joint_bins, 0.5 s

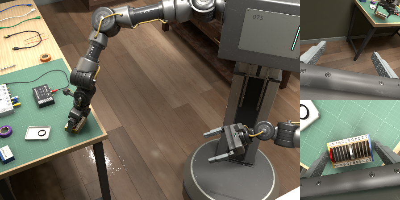R joints 57 74 -100 72 -48 -17 2, 344 -736 779, -1 -36 -93, -100 2 0, 110. L joints 46 19 -98 108 3 -30 -131, 397 -131 884, 31 -85 -43, -94 -34 0, 110. Torso joints 799. Camera 1246 -91 1919, -69 -22 -69, -31 95 0

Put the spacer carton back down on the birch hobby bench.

156 153 148 170 78 113 138 255 128 128 128 128 128 128 128 255 128
